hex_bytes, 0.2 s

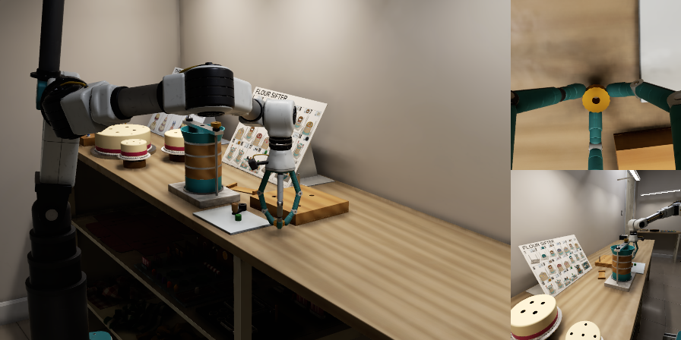R 66 644 1826, 0 100 0, 2 0 100, 25, tips 0 -19 198, 16 10 199, -16 9 199. Base. Camera 674, 0 26 96, 100 0 0

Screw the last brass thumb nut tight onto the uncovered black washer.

7FC7FB5D5800800800F228008168027FE7F47F480D7FE7F5800800800
